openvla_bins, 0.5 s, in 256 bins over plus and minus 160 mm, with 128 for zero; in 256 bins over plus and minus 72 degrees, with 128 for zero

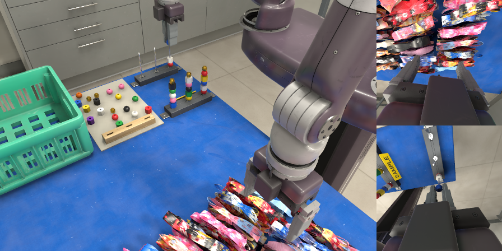R -58 -276 955, 0 73 68, -56 -56 61, 17. L 146 146 517, 0 73 68, -56 -57 61, 94. Base. Camera 566, 0 -73 -68

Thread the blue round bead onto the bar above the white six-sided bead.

128 153 151 128 128 128 0 128 128 128 128 128 128 255 128 128 128
